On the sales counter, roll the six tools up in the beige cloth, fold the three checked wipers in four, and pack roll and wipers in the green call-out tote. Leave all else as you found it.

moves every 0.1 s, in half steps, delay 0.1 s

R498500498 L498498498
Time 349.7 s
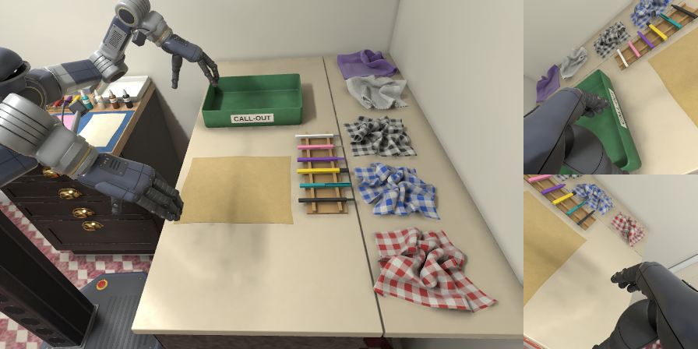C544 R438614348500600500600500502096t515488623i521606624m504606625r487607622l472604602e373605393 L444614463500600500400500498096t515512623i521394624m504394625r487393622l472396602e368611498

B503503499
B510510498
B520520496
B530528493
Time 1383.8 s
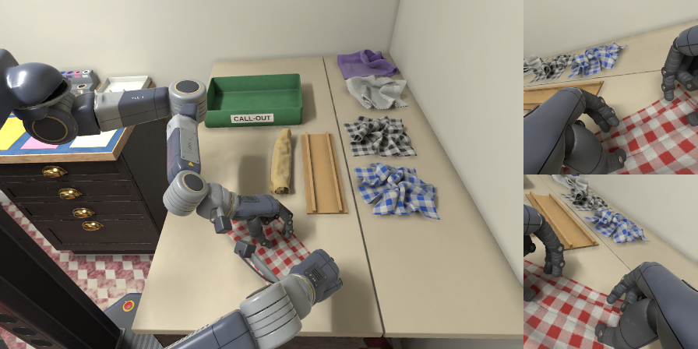C544 R513653332493593537581484556018t515524624i515570626m506544574r490540566l478539560e429623259 L498653355532593482415520451030t515476624i524431625m506431625r490460566l478461560e446607428

R492500498498498504500 L492500498498500502500
R488500496496498506500i500494500 L490500496498500504500i500504500m500505500
R486500493494498508500t500501500 L486500491498500506500t500497500i500504500m500504500
R486500491494496508500t501508498i502490497m500500499r500500499l501500499 L484502491498500506500t500497500
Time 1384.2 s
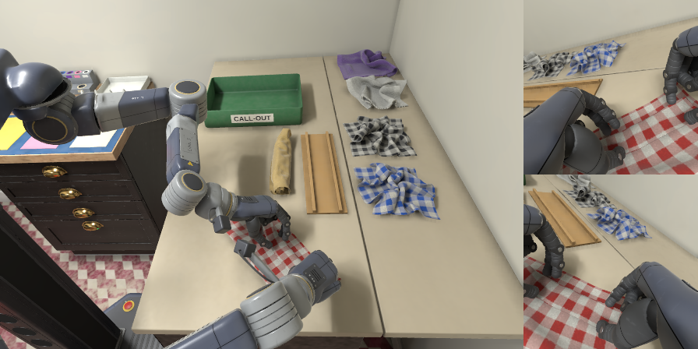C544 R511653332489593535581488557010t515529624i515564626m506544574r490540566l478539560e430622259 L497653354530593481415517451022t515472624i524435625m506436625r490460566l478461560e446607428

R486500491494496508500t500502500i500499500m499500500r500501500l501500500 L484502491496500506500
R486500493494496508500t500506498i501493498m500500499r500500499l500500499 L486500491496500506500t501493498i499503499m500504498l501500499
R486502495496496508500t501510497i502489497m500500497r500500497l500500498 L486500493498500504500t500499500i500501500m501500500l501500500
R490504498t500498501i500503501m500500501r500500501l500500501 L490504496498500502500t501494499i500503499m500503499l501500499
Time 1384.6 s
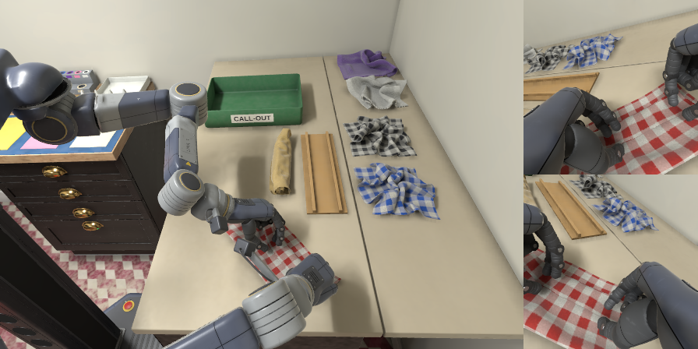C544 R508654329482594530580496560000t515536623i517555624m506544573r490540565l479539559e431620259 L494654352526594478414512450012t515467623i523439625m506440624r490460566l479461559e446609427

R494506498498500502500i499507502r500500501l500500501 L494506498498500502500t501488497i499506499m500506498r500500497l500500497
R498506500m500500502e504492502 L496506500t500502501i500499501m500498501r500500501l500500501
R498506502 L498506500r500500501l500500501
R498506500 L498506500m500495502
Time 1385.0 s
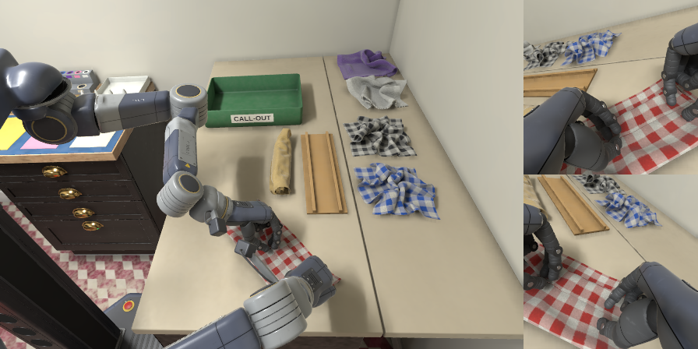C544 R508656329481594529580497561007t515531625i516562626m506544574r490540566l478539560e431619259 L493656351525594478414511450011t516465623i523440625m506439625r490460566l479461559e446609427

R496508500 L498506500
R498506500 L498504500
L498504502
R498500502
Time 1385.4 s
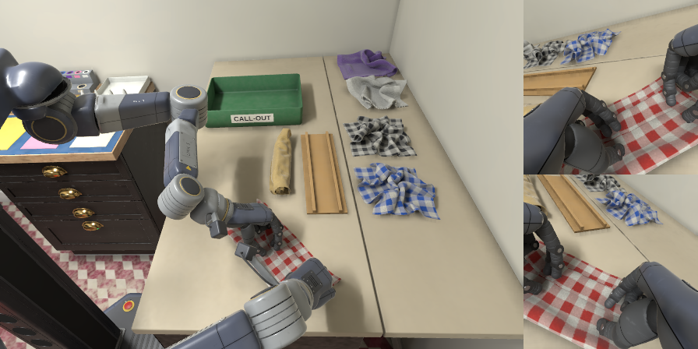C544 R507657329481594529580497561007t515531625i516562626m506544574r490540566l478539560e430620259 L493657351525594478414511450016t515469624i523438626m506438625r490460566l479461559e446610427

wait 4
Ri499501500 Lm500499500
Lt499500500
hold
hold
hold
R498500502 L498502500
R498502502
L498502502
hold
R496502502
Ri500502500 L500504500
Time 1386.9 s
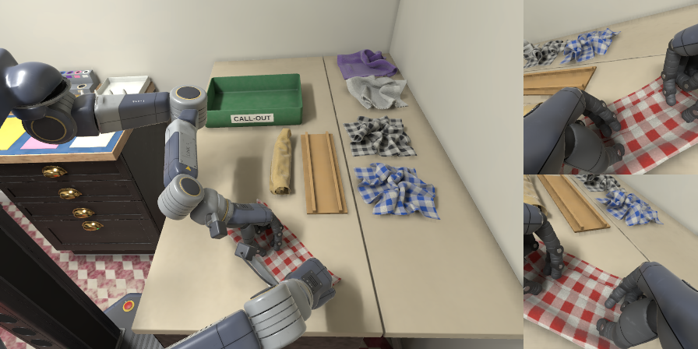C544 R507657329481594529580497561007t515531625i515562625m506544574r490540566l478539560e430620259 L493657351525594478414511450016t515468624i523438626m506437625r490460566l479461559e446610427

hold
Ri499502500
hold
Rt499500500 Lm501500501
R500502502t499490500i499511500 L500504502t499510501i500491500m501491501
R502502502t499479499i499522499 L502504504500500502500t499521500i500483500m501480500
R504502504t500471498i500530498 L504504504t499530499i500479500m500471499
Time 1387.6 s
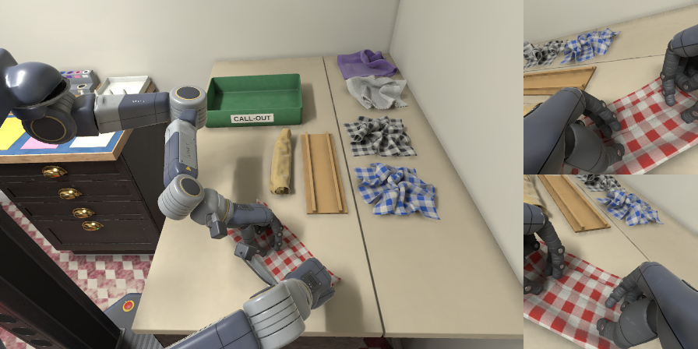C544 R507657329481594529580497561008t515531624i515563625m506544574r490540566l478539560e430620259 L493657351525594478414511450017t515469624i523437626m507437625r490460566l479461559e446611427

R504502504t499472498i500526498 L504504502500502502500t499531498m499474498
R502502504498498500500t500478498i501517498 L504504502500502502500t498525497m499493499
R502500504i500499501 L502506502t497517497m499504500
R504500504t500495499i500491502 L502504504500500502500t497508498m500508501
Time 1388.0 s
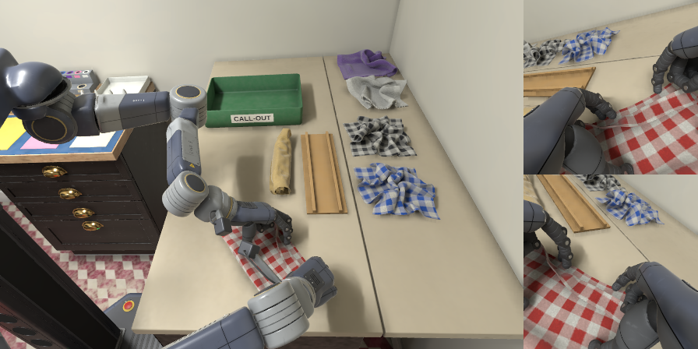C544 R508658330481594528579498561053t516501623i515595623m506544574r490540566l478539560e431620260 L495657352523595477413509451071t517498623i523416626m506408624r490460566l479461559e445610428

R504498504t499501500i500489502 L502504504t497502500
R502498504t499505501 L504502504t497497501
R502498504t500516503i501486500m500500499r500500499l500500499 L504502504500502500500t497493501
R504500504t501532500i502472496m500500497r500500497l501500497 L504502506t497491501
